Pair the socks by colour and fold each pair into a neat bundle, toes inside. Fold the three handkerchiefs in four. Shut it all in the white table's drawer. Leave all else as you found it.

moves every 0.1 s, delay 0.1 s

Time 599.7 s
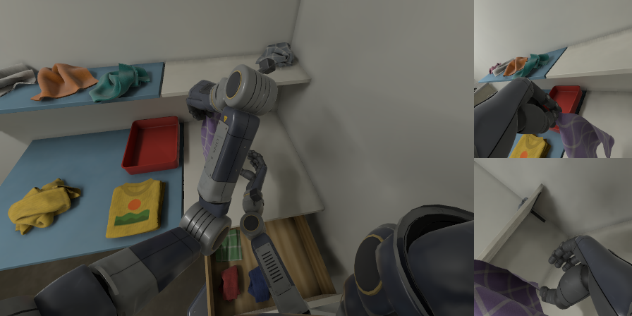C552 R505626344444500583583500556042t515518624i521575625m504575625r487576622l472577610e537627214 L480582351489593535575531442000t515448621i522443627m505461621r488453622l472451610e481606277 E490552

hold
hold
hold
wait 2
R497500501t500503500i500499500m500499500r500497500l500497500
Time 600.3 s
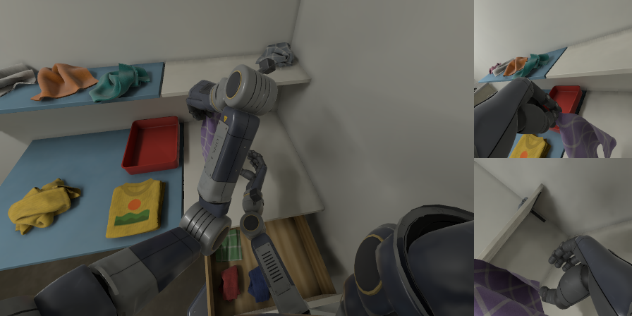C552 R505626344444500583583500556042t515518624i521575625m504575625r487576622l472577610e537627214 L480582351489593535575531442000t515448621i522443627m505461621r488453622l472451610e481606277 E490552

R495500504t501516497i500493499m500496499
R494499507t500504500i500499500m500499500
R492500509t501517496i500491499m500495499e500507517
R491500511t500494502i500501501m500499501
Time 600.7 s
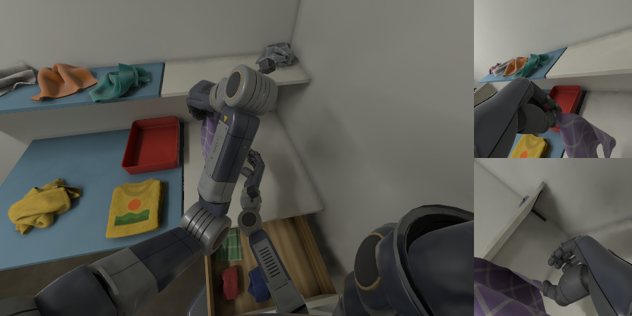C552 R503626347444500583583500556030t515527623i521571625m504573625r487573622l472575610e536628216 L480582351489593535575531442000t515448621i522443627m505461621r488453622l472451610e481606277 E490552

R491500511
R490500511
R490499511
R491499511
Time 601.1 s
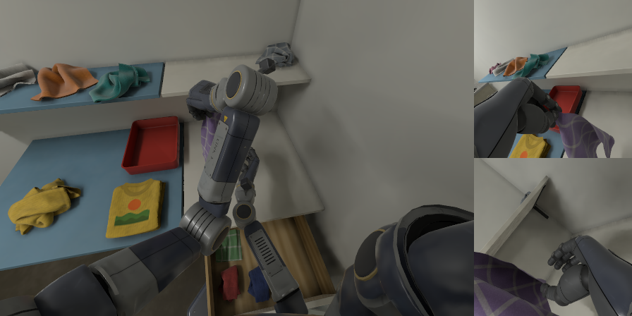C552 R499626352444500583583500556034t515523625i521571625m504572626r487573622l472575610e536631224 L480582351489593535575531442000t515448621i522443627m505461621r488453622l472451610e481606277 E490552

R491500510
R491500510
R492500509
R493500507
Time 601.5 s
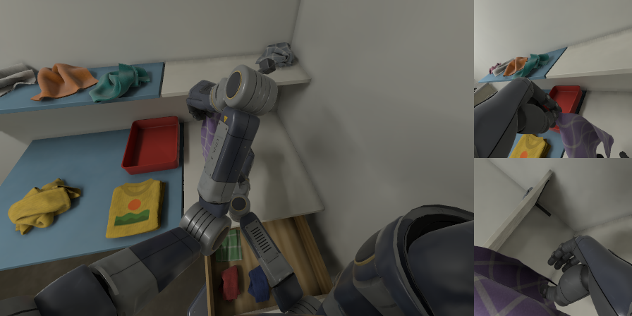C552 R495626357444500583583500556035t515522625i521572625m504572626r487573622l472575610e537633232 L480582351489593535575531442000t515448621i522443627m505461621r488453622l472451610e481606277 E490552

R495499504e495500508
R497499501e498500505
hold
hold
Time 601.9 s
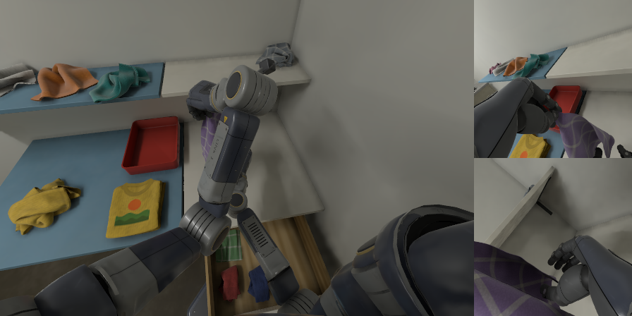C552 R493626360444500583583500556035t515522625i521572625m504572626r487573622l472575610e536633235 L480582351489593535575531442000t515448621i522443627m505461621r488453622l472451610e481606277 E490552

hold
hold
hold
hold
hold
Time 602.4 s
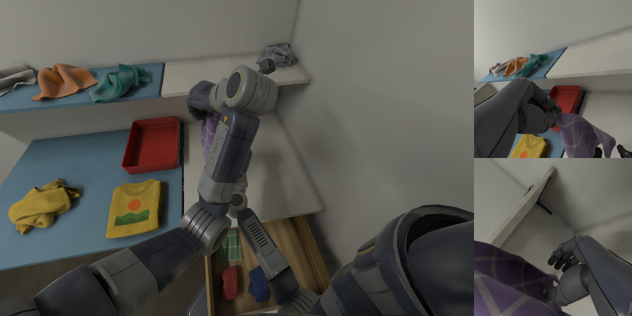C552 R493626360444500583583500556035t515522625i521572625m504572626r487573622l472575610e536633235 L480582351489593535575531442000t515448621i522443627m505461621r488453622l472451610e481606276 E490552

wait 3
Rt500506500i500495500m500494500r500494500l500496500
hold
Rt500506500i500494500m500494500r500494500l500496500
Rt500506500i500494500m500494500r500494500l500495500
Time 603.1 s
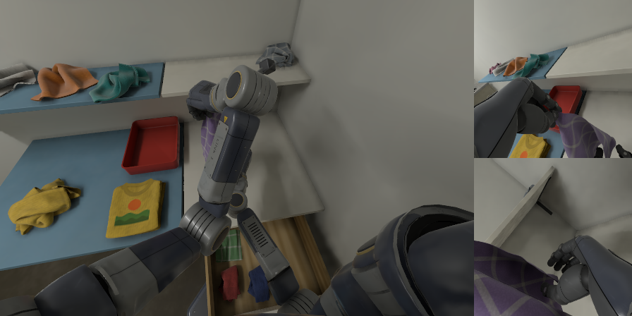C552 R493626360444500583583500556027t515526625i521568626m504568626r487568622l472572610e535633235 L480582351489593535575531442000t515448621i522443627m505461621r488453622l472451610e481606277 E490552

Ri500495500m500494500r500494500l500494500
Rt500505500i500494500m500494500r500494500l500494500
Rt500506500i500494500m500494500r500494500l501494499
Ri500494500m500494500r500494500l501493499
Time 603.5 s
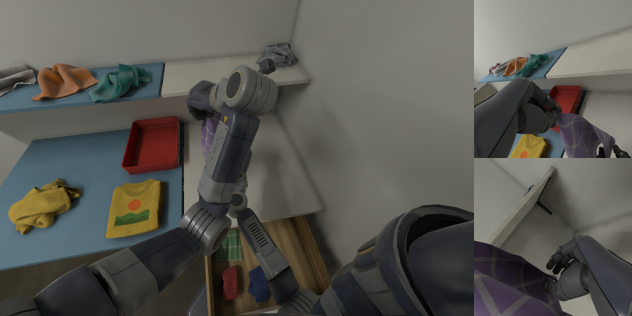C552 R493626360444500583583500556016t516532625i521562626m504562626r487562622l472566610e535633235 L480582351489593535575531442000t515448621i522443627m505461621r488453622l472451610e481606277 E490552

Rt499506500i500494500m500494500r500494500l500494500
Rt499506500i500494500m500494500r500494499l500496500
Rt500506499i500494499m500495499r500495499l500496500
Rt501510497i500494498m500496498r500493500l500491500
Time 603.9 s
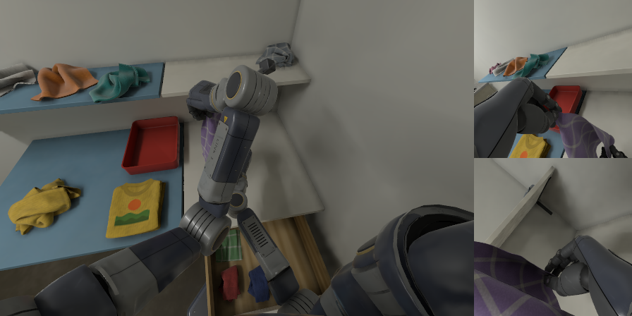C552 R493626360444500583583500556000t515539625i521554626m504554626r487554622l472558609e535633235 L480582351489593535575531442000t515448621i522443627m505461621r488453622l472451610e481606277 E490552

Rt503525489i499486494m500493496
Rt505537479i498479490m501490494
Rt506539476i497477488m501489494
hold
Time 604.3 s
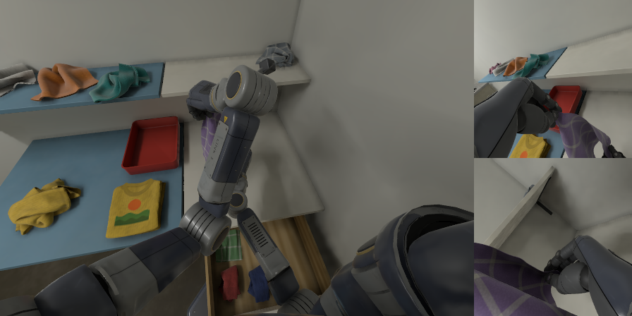C552 R493626360444500583583500556000t515543624i522552626m504551625r487548622l472550609e535633235 L480582351489593535575531442000t515448621i522443627m505461621r488453622l472451610e481606277 E490552

hold
hold
hold
Rt505536478
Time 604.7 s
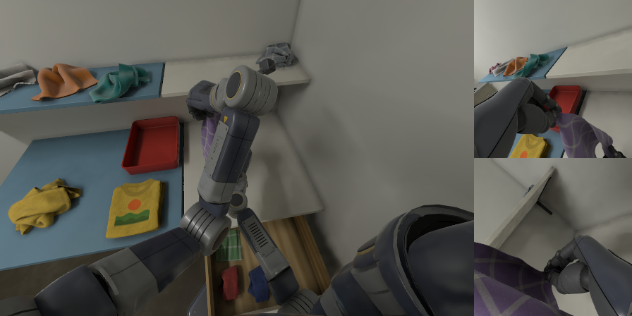C552 R493626360444500583583500556000t516545623i522552626m506551625r487547622l472549609e535633235 L480582351489593535575531442000t515448621i522443627m505461621r488453622l472451610e481606277 E490552

hold
hold
hold
hold
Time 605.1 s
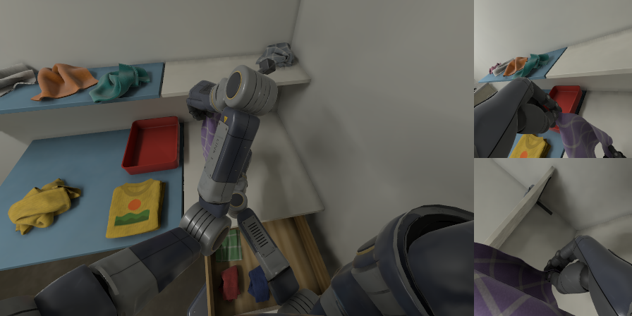C552 R493626360444500583583500556000t516545623i522552626m506551625r487547622l472549609e535633235 L480582351489593535575531442000t515448621i522443627m505461621r488453622l472451610e481606277 E490552

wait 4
R502499498501497499500 L497500498500501499500
R504498499501493497500 L496500499499502499500e504499498
R505496500502491496500 L495500499499503499500e506499496
R506495500502491495500 L495499499500503499500e504500497
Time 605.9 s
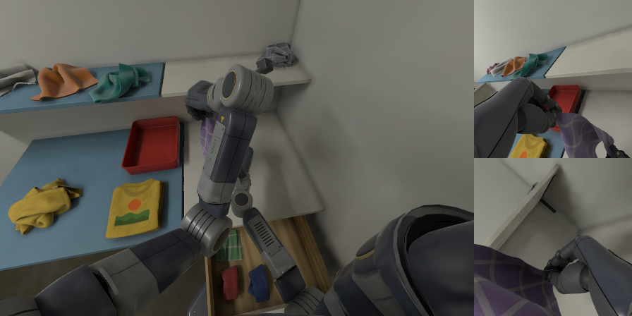C552 R494626360438501578578497562000t516545623i522552626m506551625r487547622l472549609e540634236 L480582351491593535574530440000t515448621i522443627m505461621r488453622l472451610e482606276 E490552

R505495500502491495500 L494500499500503499500e501501499
R505495500503490494500 L494501499500504499500
R505495501503490493500 L494501499500504499500
R505495501503490493500 L494501499500504499500
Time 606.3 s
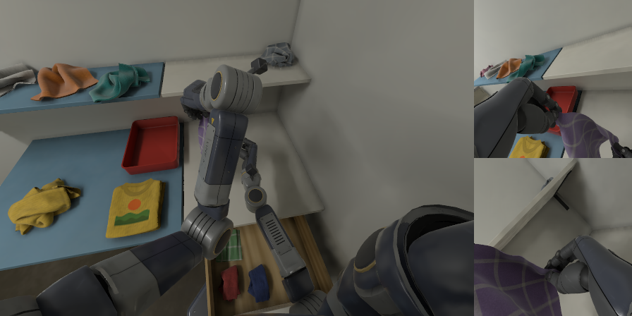C552 R496624361429503570569489571000t516545623i522553626m506551625r487547622l472549609e542634235 L478582351494593535571529436000t515448621i522443627m505461621r488453622l472451610e482607275 E490552

R504497500502492495500 L495500499500503499500
R502497499501495496500 L496500499500502499500
R502498499501496496500e511501507 L497500498
R503500499501496496500e515501509 L497500498500501500500
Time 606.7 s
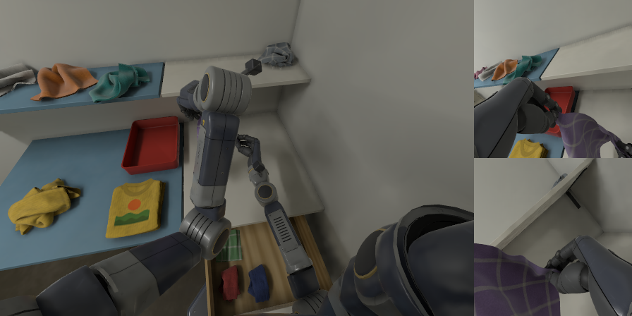C552 R498622361421508561559481579000t516546623i522553626m506551625r487547622l472549609e544634235 L476583352497594535568527432000t515448621i522444627m505460621r488453622l472451610e481608275 E490552

R500497500501496497500 L497500499500502500500
R502495501502494496500e508501510 L496500499500503499500
R504494502503491493500 L494501499500504499500
R502491501504488490500 L493502499500504499500
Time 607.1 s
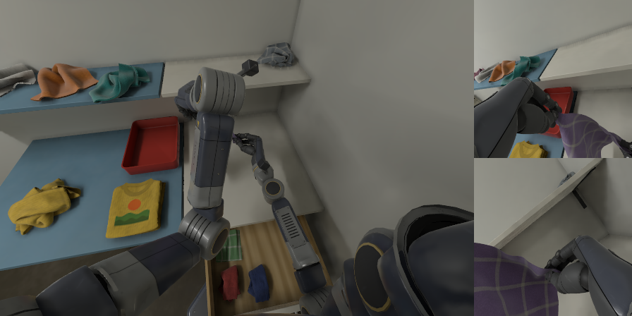C552 R498622361417512554550476583000t516546623i522553626m506552625r487547622l472549609e548635237 L475583352499594535566527430000t515448621i522444627m505460621r488453622l472451610e480608275 E490552

R505492502503489489500 L492502499499504498500
R505492502503489489500 L493502499499505498500
R504492501503489488500 L493502499500505499500
R502495500502492491500 L494502499500504499500
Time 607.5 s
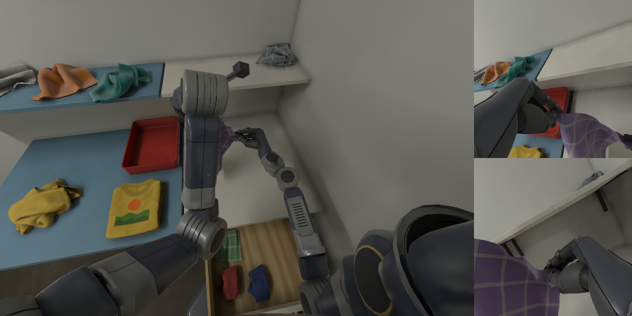C552 R500619362411524540530465589000t515546623i522553626m506552625r487547622l472549609e549635243 L472584352503594534561525425000t515447621i523444627m505460621r488453622l472451610e478609275 E490552

R501498499
R500499499500499499500
R499499498
hold
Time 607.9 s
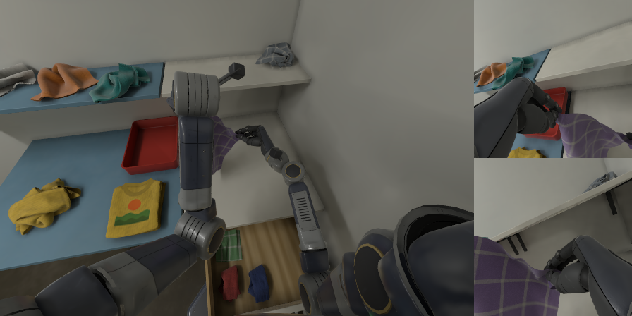C552 R501618362411529535523463590000t515546623i522553626m506552625r487547622l472549609e549635246 L471584352505594533560524423000t515447621i523444627m505460621r488453622l472451610e478610275 E490552

hold
hold
R498500500 L499500499
hold
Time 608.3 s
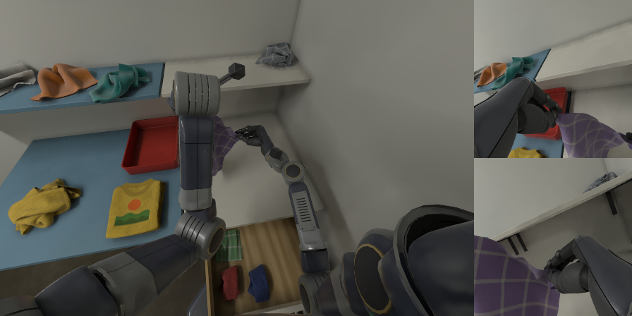C552 R501618362411529535523463590000t515546623i522553626m506552625r487547622l472549609e549635246 L471585352505594533560524423000t515447621i523444627m505460621r488453622l472451610e478610275 E490552

hold
hold
L499500498
hold
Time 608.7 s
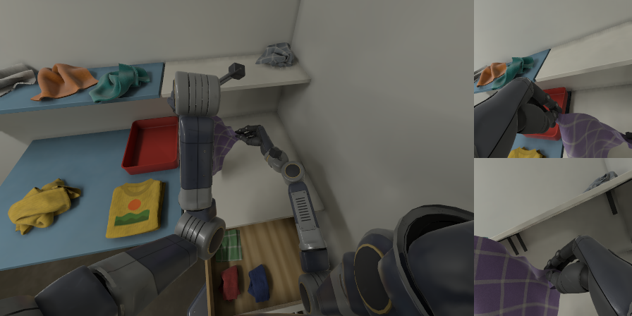C552 R501618363411529535523463590000t515546623i522553626m506552625r487547622l472549609e549635246 L471585352505594533560524424000t515447621i523444627m505460621r488453622l472451610e478610275 E490552

hold
hold
hold
hold
R500496499501496494500 L496501499500502499500
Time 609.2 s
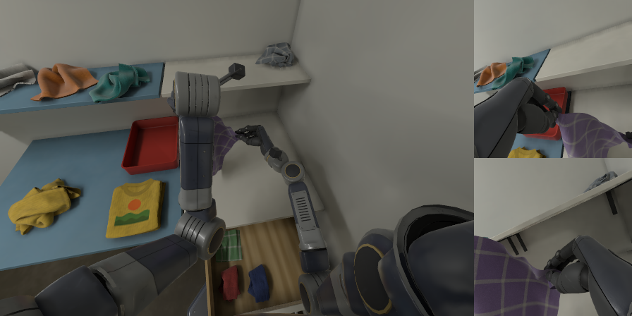C552 R501618363411529535523463590000t515546623i522553626m506552625r487547622l472549609e549635246 L471585352505594533560524424000t515447621i523444627m505460621r488453622l472451610e478610275 E490552

R501492500502492489500 L493502499500504499500
R502491501503491487500 L492503500500505499500
R503492501503491486500 L492504500500506498500
R502491501502491486500 L492504499499506498500
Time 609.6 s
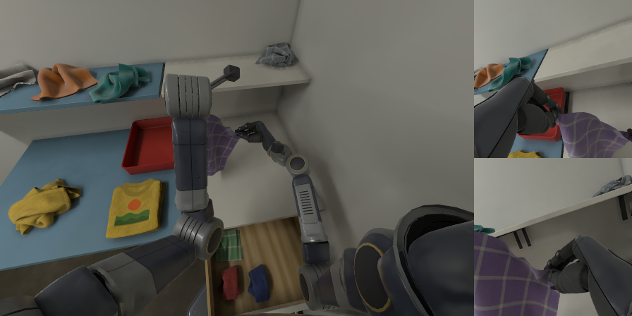C552 R501616363413540528510458590000t515546623i522553626m506552625r487547622l472549609e550635252 L470586352507594533556523420000t515447621i523444627m505460621r488453622l472451610e476611275 E490552

R501491500502492486500 L492504499499505498500
R501492500502494486500 L492504499500505498500
R500492500501495486500 L492504499500505499500
R499491499501495486500 L492505499500505499500
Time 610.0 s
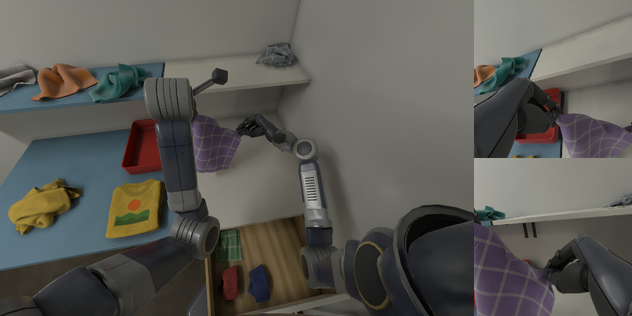C552 R503613363420557519490455589000t515547623i522553626m506552625r487547622l472549609e553634262 L467588353513594531550521416000t515447621i523444627m505460621r488453622l472451610e474612275 E490552

R500491499501496486500e502494523 L492505500500506498500
R500492499501498487500 L492505500499506498500
R499492499500499488500 L492505499499505498500
R498492499500499488500 L493506499500505499500
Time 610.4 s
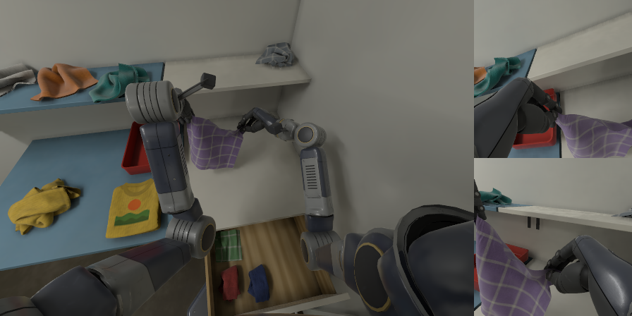C552 R504610363433572516476458588000t515547623i523553626m506552625r487547622l472549609e554631271 L464590353517594529543519412000t515447621i523444627m505460621r488453622l472451610e472613275 E490552

R498493499500500488500 L493506499500505499500
R498493498499501489500 L493505499500505498500
R497493498499502490500 L493505500500505498500
R497493498499503491500 L493506500499505499500
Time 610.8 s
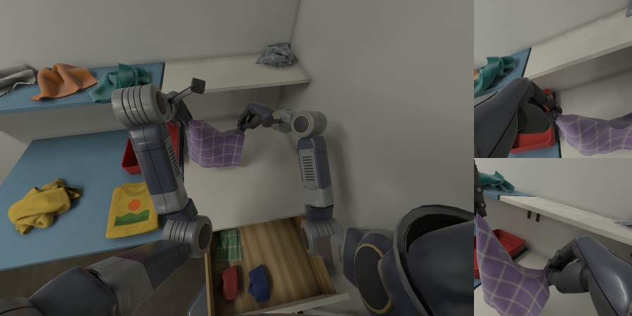C552 R504608363446583515469464588000t515547623i523553626m506553625r487547622l472549609e555628278 L461592353522594527536518408000t515447621i523444627m504460621r488453622l472451610e469614275 E490552

R497494498499503491500 L493507499499505499500
R497494499498503492500 L493507499500504498500
R497494499497504493500 L493506499500504498500
R497494498497504494500 L494505499500504499500
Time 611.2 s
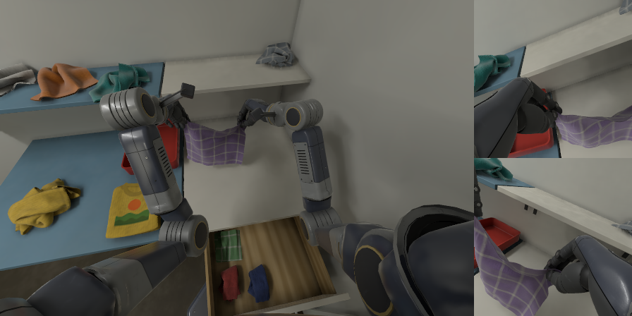C552 R504605363459590515469470590000t516547623i523553626m506553626r487547622l472549609e555625284 L459595353525594524530516406000t515447620i523444627m504460621r488453622l472451610e467616274 E490552

R497494498497505494500 L494506499500504499500
R496495498497505495500i496476488 L494506500499504499500
R496496498497505496500 L494506500499504499500
R497496498496505496500 L495506499500504499500
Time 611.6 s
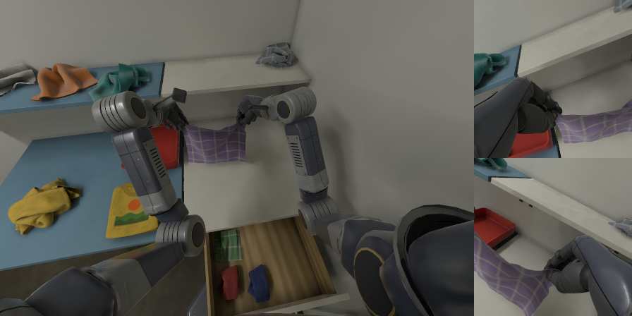C552 R503603363468594514473477594000t516547623i523553626m506553626r487547622l472549609e554622290 L457598354528593522524515404000t515447620i523445627m504460621r488453622l472451610e465616275 E490552

R497496498496505497500m499487493 L495506499500503499500
R497495499496505498500 L495505499500503499500
R497496498496505498500 L496504499500503499500
R498497498 L497502499
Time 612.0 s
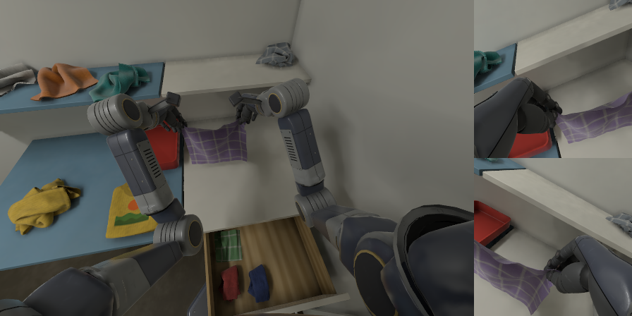C552 R502602363472595511479483596000t515547622i522554626m502552625r487547622l472549609e552618295 L455600354530593520520514403000t515447620i523445627m504460621r488453622l472451610e464617274 E490552

hold
L499500498
R499500499
hold
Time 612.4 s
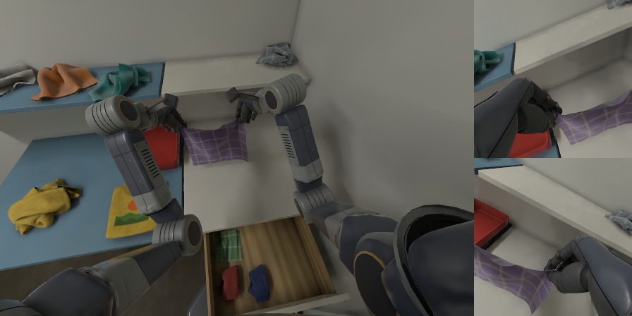C552 R502601362474596509482486597000t515547622i522554626m501552625r487547622l472549609e551617296 L454601354531593519518514403000t515447620i523445627m504460621r488453622l472451610e463617274 E490552

hold
hold
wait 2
R499505500 L498502499
R499510502 L498504499
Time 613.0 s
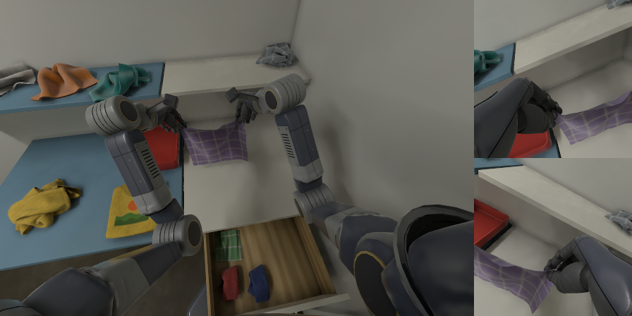C552 R502601363474596509482486597000t515547622i522554626m501552625r487547622l472549609e551617296 L454601354531593519518514403000t515447620i523445627m504460621r488453622l472451610e463617274 E490552

R500514502501500500500 L498507498501501500500
R500518502 L498510497
R500520501 L498512497501500500500
R500522499501501500500 L499514497
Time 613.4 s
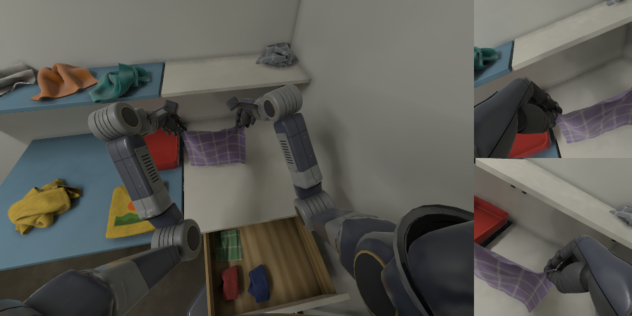C552 R502608364474596510482485597000t515547622i522554626m501552625r487547622l472549609e552620292 L454605354531593520517515403000t515447620i523445627m504460621r488453622l472451610e463619272 E490552

R501522495502500500500 L500517494501500500500
R501521491502500500500 L500519490502500500500
R501520488 L501520487
R501519486502500500500 L501520485501500500500
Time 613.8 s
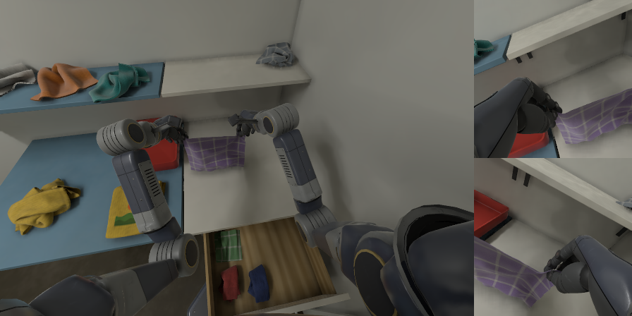C552 R503617363473596511482483597000t515547622i522554626m501552625r487547622l472549609e552626283 L454612352531593522517517403000t515447620i523445627m504460621r488453622l472451610e461624264 E490552

R501519486502500500500 L502519485502500500500
R502517485502500501500 L502519484502500500500
R502516483 L502518483502500500500
R502516482502500500500 L502517483
